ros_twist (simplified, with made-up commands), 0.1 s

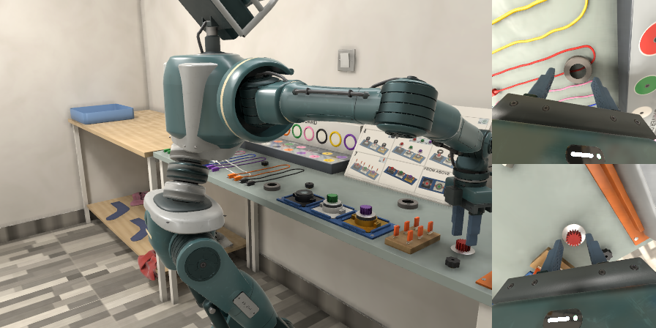R 431 -449 40, 1 0 -100, -32 -95 0, 43. L 354 704 41, -2 0 -100, 94 -33 -2, 69. Base. Camera -372 -1037 456, 41 87 -26, 90 -43 -3

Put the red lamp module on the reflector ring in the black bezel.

right_twist: {linear: {x: 0.003, y: 0.001, z: -0.056}, angular: {x: 0.00, y: 0.00, z: 0.00}}
right_gripper: {position: 0.043}
left_twist: {linear: {x: 0.000, y: 0.000, z: 0.000}, angular: {x: 0.00, y: 0.00, z: 0.00}}
left_gripper: {position: 0.069}
cmd_vel: {linear: {x: 0.000, y: 0.000}, angular: {z: 0.00}}
